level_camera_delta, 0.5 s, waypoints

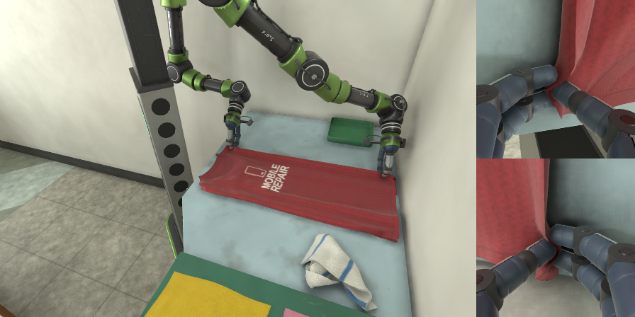R 489 652 739, -2 97 -25, 27 25 93, 0, tips 0 -8 144, 12 4 145, -12 2 147. L -65 651 959, -11 96 -27, -35 -29 -89, 0, tips 0 5 145, 12 -7 146, -12 -7 146. Base. Camera 676, -4 60 80, 100 6 0

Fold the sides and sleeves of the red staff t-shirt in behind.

R500498501499500498537t500481502i500522501m500524500 L500497501502500500537t500523501i500481501m500481500
